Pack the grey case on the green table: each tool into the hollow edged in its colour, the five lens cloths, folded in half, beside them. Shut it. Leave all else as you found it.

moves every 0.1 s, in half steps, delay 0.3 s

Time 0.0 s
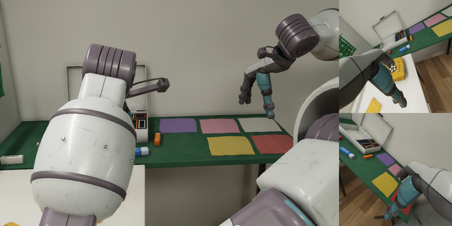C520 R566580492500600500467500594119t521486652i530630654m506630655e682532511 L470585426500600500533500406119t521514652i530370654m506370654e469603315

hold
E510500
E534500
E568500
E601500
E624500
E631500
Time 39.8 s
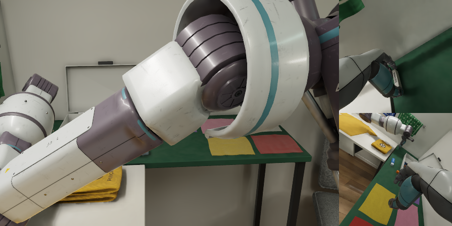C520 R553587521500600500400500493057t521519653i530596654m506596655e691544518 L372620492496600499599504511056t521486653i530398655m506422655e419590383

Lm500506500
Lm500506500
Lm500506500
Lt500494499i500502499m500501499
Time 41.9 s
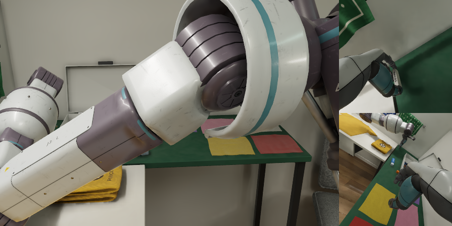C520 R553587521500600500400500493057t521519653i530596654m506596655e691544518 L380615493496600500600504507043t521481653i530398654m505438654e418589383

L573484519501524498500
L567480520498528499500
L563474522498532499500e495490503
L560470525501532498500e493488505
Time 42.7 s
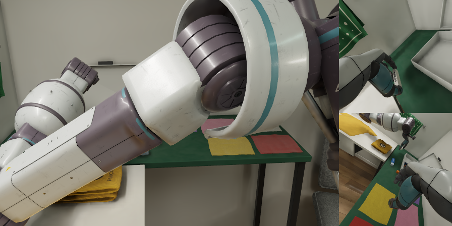C520 R553587521500600500400500493057t521519653i530596654m506596655e691544518 L410606502496600501594504467043t521481653i530398654m505438654e418589384

L563468527500534500500
L566474530501532498500
L568478534501532498500
L569488539501532498500
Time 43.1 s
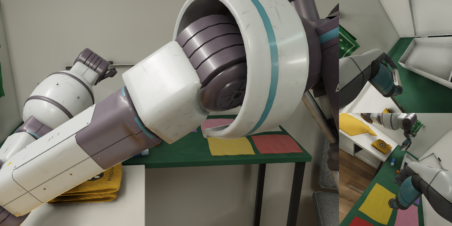C520 R553587521500600500400500493057t521519653i530596654m506596655e691544518 L422600507496600501585504448043t521481653i530398654m505438654e418588389

L569494545500532497500e508504540
L570498551501530498500e511506546
L570502551500530500500e514508548
L570504551500530500500e517512548
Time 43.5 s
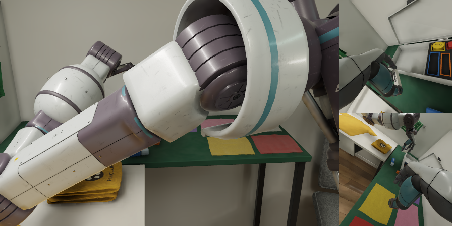C520 R553587521500600500400500493057t521519653i530596654m506596655e691544518 L436596514497600502571504430043t521481653i530398654m505438654e420590397

L567504551501528498500e518510550
L567504551501528498500
L567504551501528498500
L568504549501530498500
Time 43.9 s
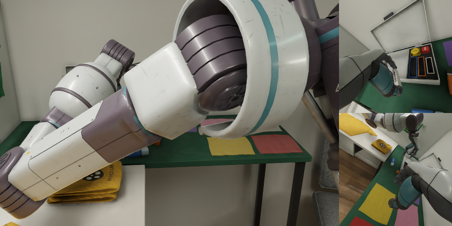C520 R553587521500600500400500493057t521519653i530596654m506596655e691544518 L451597525497600502554503416043t521481653i530398654m505438654e423591407

L564506548501530498500
L553510542500528500500
L541518535501522498500
L528530526501518498500t500493500m501501499
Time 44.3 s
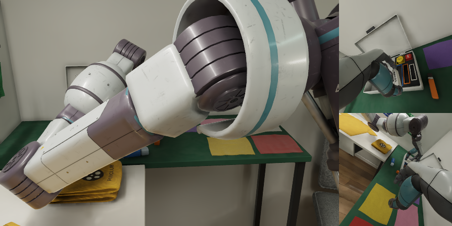C520 R553587521500600500400500493057t521519653i530596654m506596655e691545518 L467598537498600503533503406043t521481653i530398654m505438654e428593418

L514538517501512498500
L505534512501508498500e502506491
L502526507501506498500
L500514503502504501500
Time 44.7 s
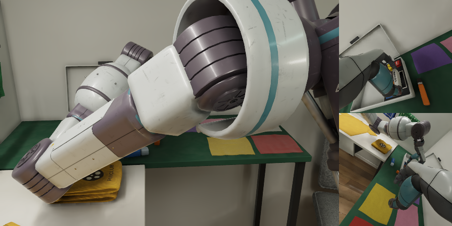C520 R553587521500600500400500493057t521519653i530596654m506596655e691545518 L473603543499600503520503402043t521482653i530398654m506439654e431595421

Lt500495499i500504500m500500499
hold
Li500505500
Lt500494499i500506500
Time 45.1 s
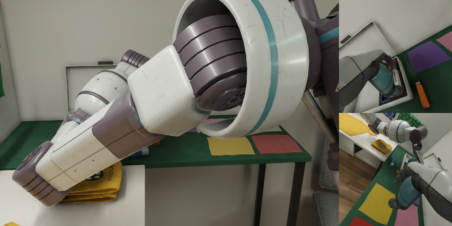C520 R553587521500600500400500493057t521519653i530596654m506596655e691544518 L473607544499600503517504402043t521482654i530398654m506438654e430595420

L499500502i500507500
L497502503t501493500
L497506503500502500500i500506500
L497508503
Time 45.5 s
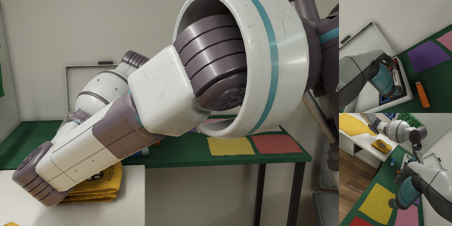C520 R553587521500600500400500493057t521519653i530596654m506596655e691544518 L473607544499600504517504402043t521482653i530398654m506438653e430595420

L497506503
L499504502
hold
hold
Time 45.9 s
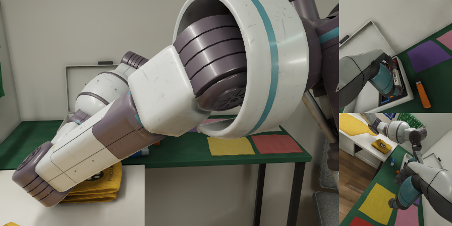C520 R553587521500600500400500493057t521519653i530596654m506596655e691544518 L473608545499600504516504401043t521481653i531398655m506438653e431596420

hold
L499502502
L500504503
L500506503
L500506500
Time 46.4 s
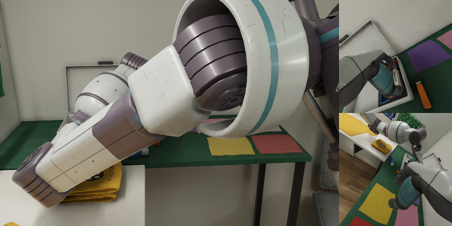C520 R553587521500600500400500493057t521519653i530596654m506596655e691544518 L472608545499600504516504401043t521481653i531398655m506438653e431596419

L500508500m500500501
L500508500
hold
L500504500499500502500
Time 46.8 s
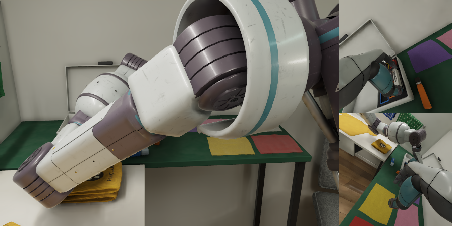C520 R553587521500600500400500493057t521519653i530596654m506596655e691544518 L472610545499600504516504401043t521481653i531398655m506438653e431596419

hold
hold
L500500500
L500498500
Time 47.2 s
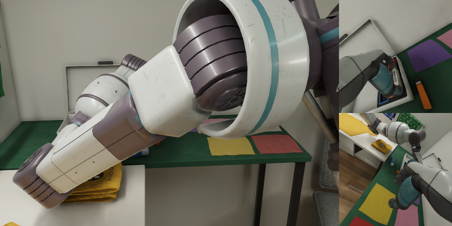C520 R553587521500600500400500493057t521519653i530596654m506596655e691544518 L472610545498600504516504401043t521481653i531398655m506438654e431596419

L500498497
hold
L500500497497500500500
L500502500496500499500
L500502500496500499500i499506500m500501499
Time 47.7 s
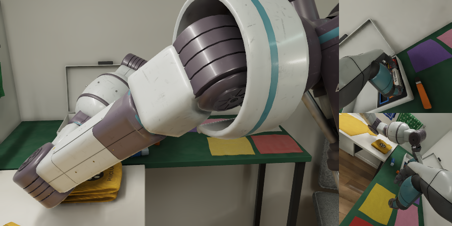C520 R553587521500600500400500493057t521519653i530596654m506596655e691544518 L472610545498600503516504401043t521481653i531398655m506438654e431596419

L500502500494500500500
L500502500
hold
hold
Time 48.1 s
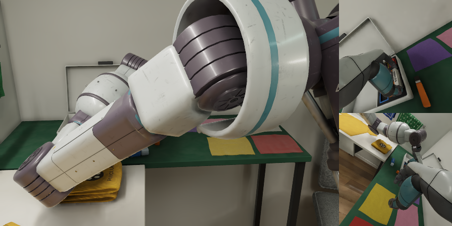C520 R553587521500600500400500493057t521519653i530596654m506596655e691544518 L472610544499600501516501401043t521481653i530397655m506438654e431596421

hold
Lt499506500i500496500
hold
Lt499506500i500496500
Li500496500
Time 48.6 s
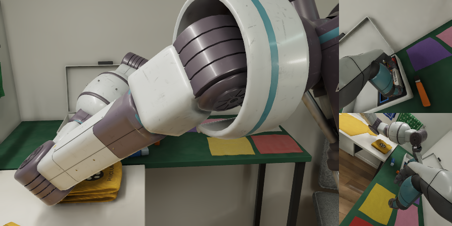C520 R553587521500600500400500493057t521519653i530596654m506596655e691544518 L472610544498600499516500401044t521482653i530397655m506439653e431595421

Lt500500499i500496500
Lt500499500
Li500499500
Lt500499500i500502500
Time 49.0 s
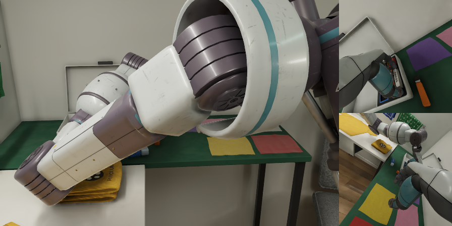C520 R553587521500600500400500493057t521519653i530596654m506596655e691544518 L472610544498600499516500401052t520487653i530392655m506439653e431595421

Li500503500
Li500503500
Li500503500
Li500503500
Li500502500
Li500501500
Li500499500
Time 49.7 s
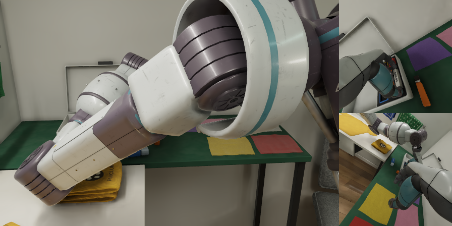C520 R553587521500600500400500493057t521519653i530596654m506596655e691544518 L472610544498600499516500401049t521486653i530394655m506439653e431595421

L500498500i500498500
L500496500i500497500
L499490502t500499500
L500482500t500497500
L500476500t500496500
L500476500
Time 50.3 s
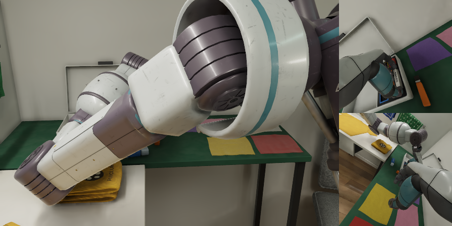C520 R553587521500600500400500493057t521519653i530596654m506596655e691544518 L472610544498600499516500401050t521486653i530393655m506439653e431595421

L500476500t500497500
L502480501
L502486501
hold
